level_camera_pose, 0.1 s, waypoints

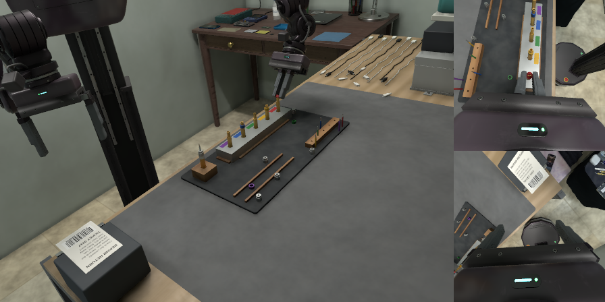R -348 319 594, 12 99 -13, -98 10 -15, 110. L 99 452 990, -41 77 -48, -75 0 66, 12. Base. Camera 539, -7 54 84, 99 13 0
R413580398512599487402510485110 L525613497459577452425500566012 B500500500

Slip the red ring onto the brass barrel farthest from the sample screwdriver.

R413580398510599488402509484110 L524613497462582457425500566000
